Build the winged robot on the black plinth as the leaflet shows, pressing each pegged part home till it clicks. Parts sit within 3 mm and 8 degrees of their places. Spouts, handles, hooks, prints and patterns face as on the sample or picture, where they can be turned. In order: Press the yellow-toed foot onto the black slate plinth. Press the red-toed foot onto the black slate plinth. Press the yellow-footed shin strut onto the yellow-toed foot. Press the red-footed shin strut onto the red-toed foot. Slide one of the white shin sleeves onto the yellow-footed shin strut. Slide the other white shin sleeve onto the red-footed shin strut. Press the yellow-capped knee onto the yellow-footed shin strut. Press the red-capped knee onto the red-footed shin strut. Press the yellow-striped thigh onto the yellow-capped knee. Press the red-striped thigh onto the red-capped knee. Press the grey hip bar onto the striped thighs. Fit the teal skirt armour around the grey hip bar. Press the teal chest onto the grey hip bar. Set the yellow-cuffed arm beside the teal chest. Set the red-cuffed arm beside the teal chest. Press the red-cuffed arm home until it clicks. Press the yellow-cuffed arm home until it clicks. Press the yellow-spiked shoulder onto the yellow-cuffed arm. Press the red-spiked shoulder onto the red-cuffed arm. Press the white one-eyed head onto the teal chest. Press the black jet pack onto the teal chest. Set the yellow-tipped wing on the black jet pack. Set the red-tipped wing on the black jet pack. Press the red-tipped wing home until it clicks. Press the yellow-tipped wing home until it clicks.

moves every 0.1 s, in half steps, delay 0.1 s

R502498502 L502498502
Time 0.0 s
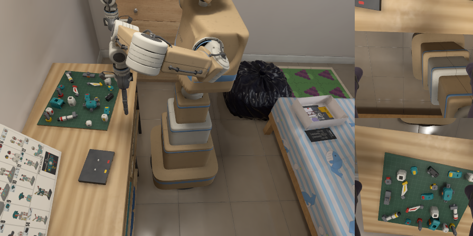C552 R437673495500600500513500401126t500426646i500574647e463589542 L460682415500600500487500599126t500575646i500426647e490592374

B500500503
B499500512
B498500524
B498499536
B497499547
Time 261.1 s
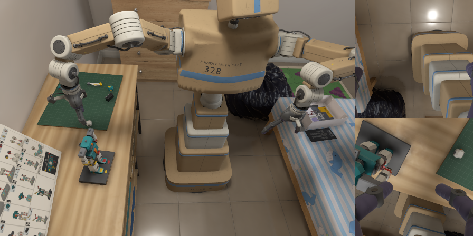C552 R418689395500600500464500593050t500467646i500534646e470600411 L627697392500600500400500493126t500575646i500426647e673618416

R487544602t500505499i500493499
R489542603500502500500t500521494i500473490
R491542601t500493503i500510504
R497544603t500492503
R503544602
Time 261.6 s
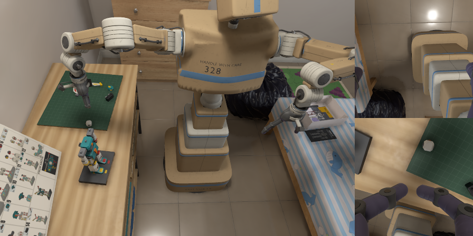C552 R415701423500600499465501594009t500484642i500510641e462605412 L627697392500600500400500493126t500575646i500426647e673618416

R511544601
R517544603500502502500
R521544603e448528530
R525544600i500501500
R527546600502502500500
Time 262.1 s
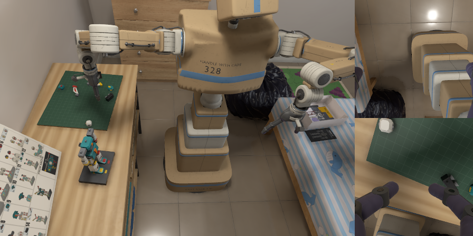C552 R417714449500600499466500594037t500473646i500526647e448612418 L627697392500600500400500493126t500575646i500426647e674618416

R527544600
R527544600
R526542598500500500500
R526542596
R524540592
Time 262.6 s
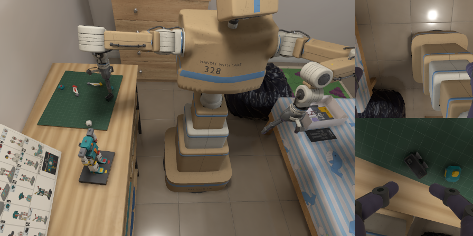C552 R424726475500600500467500594038t500473646i500527647e433624434 L627697392500600500400500493126t500575646i500426647e674619416

R521534579
R517526561500502500500
R511512533
R505502512
hold
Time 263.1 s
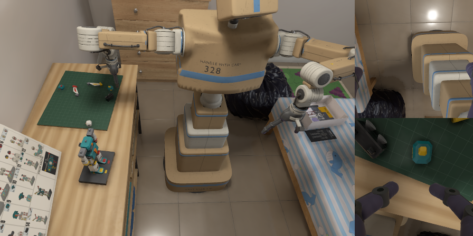C552 R429735493500600500468501595038t500473646i500527647e425635449 L627697392500600500400500493126t500575646i500426647e673619416

hold
R500496502
hold
B500496500
B501485500
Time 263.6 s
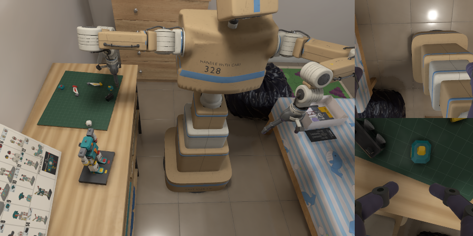C552 R428735493500600500468500595038t500473646i500527647e425635449 L627697392500600500400500493126t500575646i500426647e673619416

B502475500
B502474500
B501482500
hold
hold
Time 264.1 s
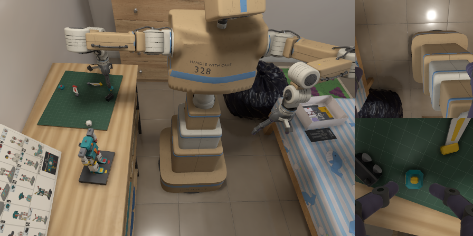C552 R417736491501600500468500595038t500473646i500527647e416635448 L616697391501600500400501493126t500575646i500426647e664619414

hold
hold
hold
hold
hold
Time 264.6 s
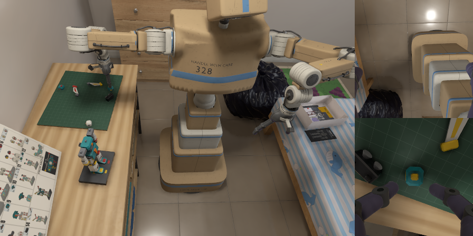C552 R418735491500600500468500595038t500473646i500527647e415635448 L617697391500600500400500493126t500575646i500426647e663619414

hold
R504520504
R502544504 L500498502
R500548504
R502536502
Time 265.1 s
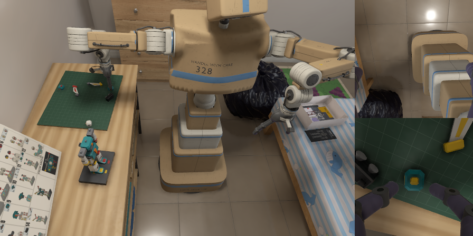C552 R419741492500600500468500595038t500473646i500527647e415637450 L617697391500600500400500493126t500575646i500426647e664619414

R502518500
hold
hold
Rt500506500i500494500
Rt500512500i500488500
Rt500512500i500488500
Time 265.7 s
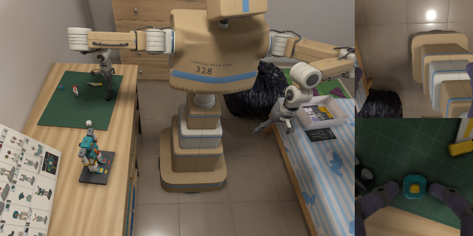C552 R419745492500600500468500595036t500474646i500526647e414639452 L617697391500600500400500493126t500575646i500426647e664619414

Rt500508500
Rt500516493i500476489
Rt500531481i500455469
Rt500541470i500444451
Ri500445453
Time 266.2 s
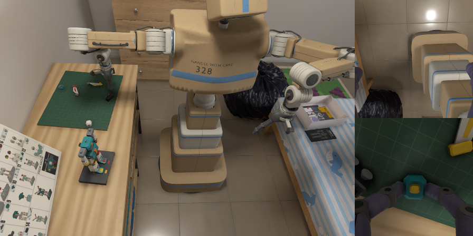C552 R419745492500600500468500595020t500482646i500519646e414639452 L617697391500600500400500493126t500575646i500426647e663619414

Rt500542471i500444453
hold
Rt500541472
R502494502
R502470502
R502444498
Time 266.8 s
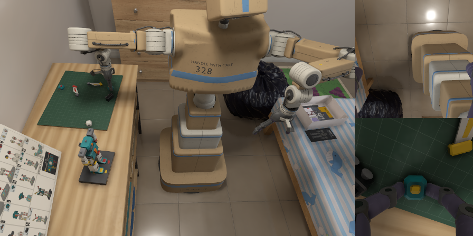C552 R419744492500600500468500595020t500483645i500519646e414639452 L617697391500600500400500493126t500575646i500426647e663619414

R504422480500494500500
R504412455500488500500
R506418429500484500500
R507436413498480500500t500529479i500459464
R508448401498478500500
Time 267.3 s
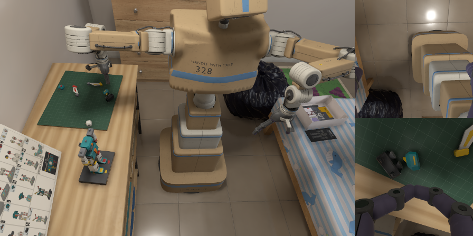C552 R420725480499600501459499591000t500495640i500504640e420628437 L617697391500600500400500493126t500575646i500426647e663619414

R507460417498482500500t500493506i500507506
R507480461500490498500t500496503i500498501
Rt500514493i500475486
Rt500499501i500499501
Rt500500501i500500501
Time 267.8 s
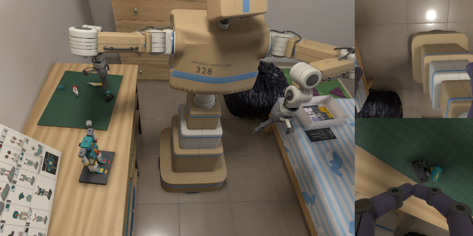C552 R421718467500600500450500586000t500492643i500503643e430620423 L617697391500600500400500493126t500575646i500426647e663618414

Rt500496503i500508504
R502500502502508502500t500488502i500516503
R502508504511528507500t500480501i500523502
R502516504519548510500t500483500
R504518504523558514500
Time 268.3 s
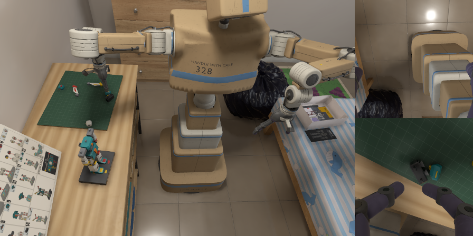C552 R421720467497600505462494592029t500476646i500522647e431620421 L617697391500600500400500493126t500575646i500426647e664619414

R504518502521560516500
R504516502522560520500
R502516504520560522500
R502514504518558527500
R502514504518556529500
